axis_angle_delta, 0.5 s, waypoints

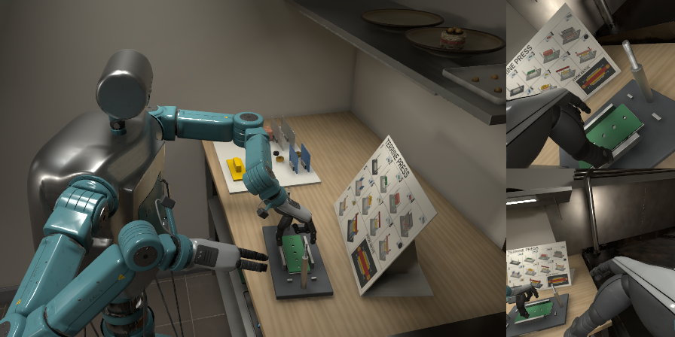R 420 -302 270, 20 74 -65, 97 -26 0, 96, tips 15 -12 123, 24 105 124, 6 106 125. L 539 2 77, -1 -2 -100, -98 -22 2, 52, tips 16 -2 124, 15 -94 126, 6 -43 74. Base. Camera 546 -1028 893, -11 86 -50, 99 12 0

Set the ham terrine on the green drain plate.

right position: 0.0 0.0 0.0; thumb: 0.0 0.0 0.0; index: 0.0 0.0 0.0; middle: 0.0 0.0 0.0
left position: 0.0 0.0 0.6; gripper: 6.2; thumb: -0.1 0.7 0.0; index: 0.0 -0.5 0.0; middle: 0.0 0.0 0.0
base: 0.0 0.0 0.0
